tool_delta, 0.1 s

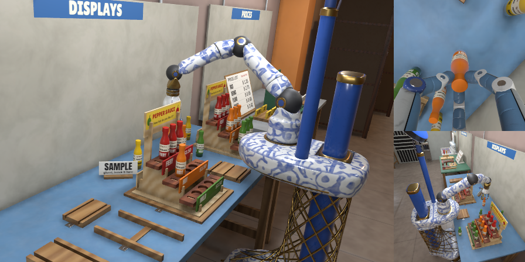R -78 540 1663, 0 100 0, -89 0 46, 18, tips 0 -17 146, 15 9 146, -15 8 146. Base. Camera 715, 3 32 95, 100 -9 0

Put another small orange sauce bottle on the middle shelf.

R509461459500500500485t500513494i485490491m515492492 B500500500
